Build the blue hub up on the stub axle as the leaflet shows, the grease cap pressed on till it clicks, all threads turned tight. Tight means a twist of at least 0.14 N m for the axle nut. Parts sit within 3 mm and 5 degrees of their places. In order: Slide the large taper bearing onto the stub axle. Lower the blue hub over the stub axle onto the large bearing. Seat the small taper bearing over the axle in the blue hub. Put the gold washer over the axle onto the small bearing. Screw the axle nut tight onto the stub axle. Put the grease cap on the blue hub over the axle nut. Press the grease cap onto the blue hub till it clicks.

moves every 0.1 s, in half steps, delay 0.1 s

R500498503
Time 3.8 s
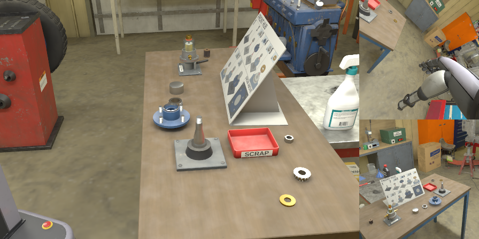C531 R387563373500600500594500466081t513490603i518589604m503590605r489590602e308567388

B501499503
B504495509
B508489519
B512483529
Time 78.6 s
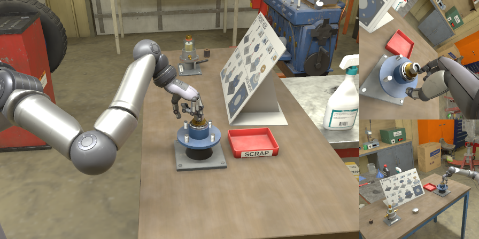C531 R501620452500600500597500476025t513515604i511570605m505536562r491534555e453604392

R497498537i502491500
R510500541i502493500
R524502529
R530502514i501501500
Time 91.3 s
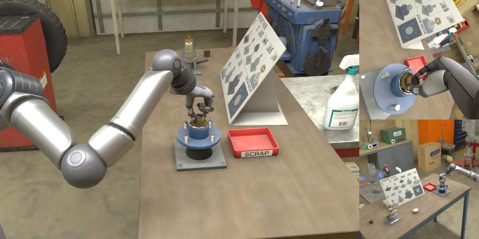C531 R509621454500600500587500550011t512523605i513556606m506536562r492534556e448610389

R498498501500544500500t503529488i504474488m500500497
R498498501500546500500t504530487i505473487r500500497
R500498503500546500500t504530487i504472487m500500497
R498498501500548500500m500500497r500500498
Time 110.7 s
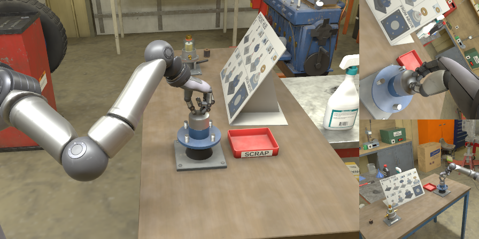C531 R509616454502600501596498529011t512528604i520552605m505552605r492534555e450607390

Rt502498501
Rt502493501i500504500m500505500
R501526502t502482501i500514500m500515500
R501524502t503470500i500524500m500524500
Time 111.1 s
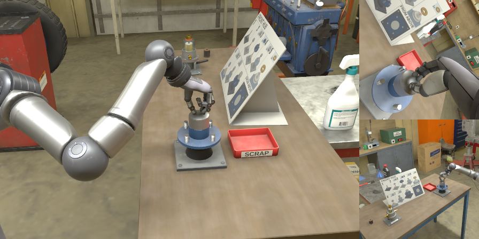C531 R509616454501600501596498529011t512528604i520552605m505552605r492534555e450606390

R501520502t504457498i500536498m500534498
R501514502t504449493i499541495m500538496
R496502501t503451491i499516499m500517499
R496474501t501480494i500500502m500502501
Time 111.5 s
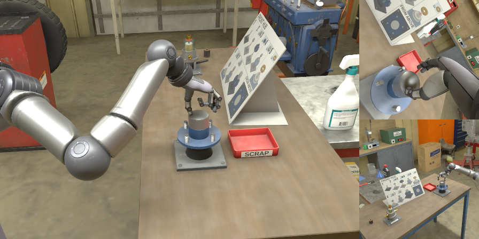C531 R509618454500600500596501529074t514499605i520586604m505586604r492534555e450607390

R488444502t499506503i501494503
R480428501t497514506
R463416499t498512505m500498501
R446412498
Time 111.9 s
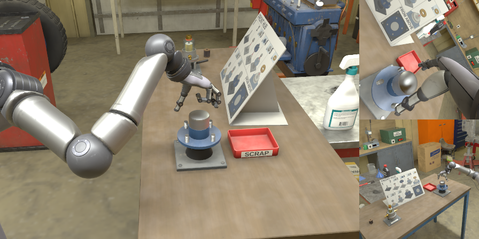C531 R508612454500600500596500529081t514485601i520588605m505589605r492534555e452605391

R428414497
R418420495
R421432495
R431444495e505476503
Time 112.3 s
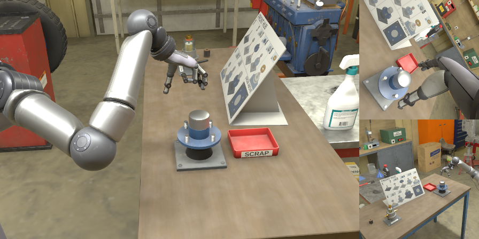C531 R498597453500600500596500529081t513491604i520588605m505588605r492534555e453601392

R446460498e503478500
R460474499
R477484501
hold
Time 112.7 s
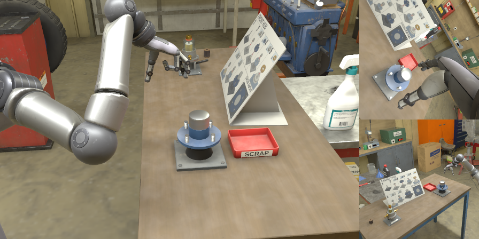C531 R488589452501600500596500528081t513491604i520588605m505588605r492534555e454598392

hold
hold
hold
hold
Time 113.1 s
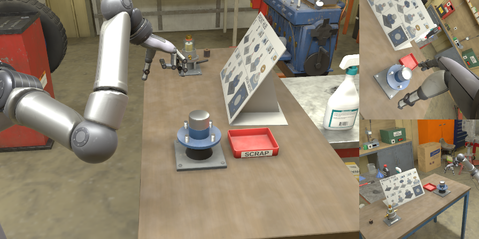C531 R486589452500600500596500529081t513491604i520588605m505588605r492534555e454598393

hold
hold
hold
hold
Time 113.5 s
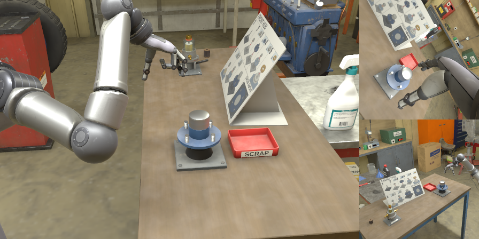C531 R487589452500600500596500529081t513491604i520588605m505588605r492534555e454598393

hold
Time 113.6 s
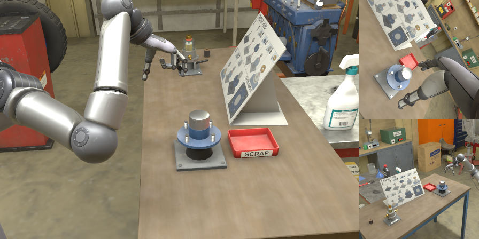C531 R487589452500600500596500529081t513491604i520588605m505588605r492534555e454598393

hold
hold
hold
hold
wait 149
done
